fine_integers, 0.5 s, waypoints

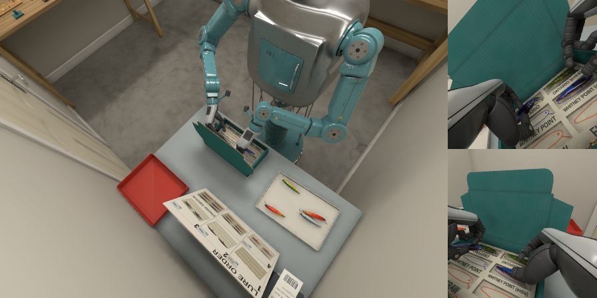R 426 -76 75, 4 64 -77, 100 4 8, 8, tips 15 30 124, 16 64 126, 6 43 74. L 422 64 64, 8 0 -100, -99 -7 -8, 5, tips 18 -32 106, 18 -59 107, 6 -44 66. Base. Camera 719 345 1005, -23 -34 -91, -67 73 -11
42570,-7638,7527,-17746,-19104,-7245,841,1528,3015,12437,1567,6380,12564,638,4332,7392,42238,6393,6365,-22578,20974,-913,503,1819,-3177,10620,1823,-5918,10750,639,-4442,6608,0,0,0

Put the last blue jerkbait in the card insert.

42571,-7642,7531,-17746,-19104,-7248,857,1554,3062,12446,1552,6411,12565,632,4322,7391,42628,6785,4237,-22020,20555,146,182,1810,-3314,10496,1918,-5644,10656,639,-4445,6599,3,-1,0
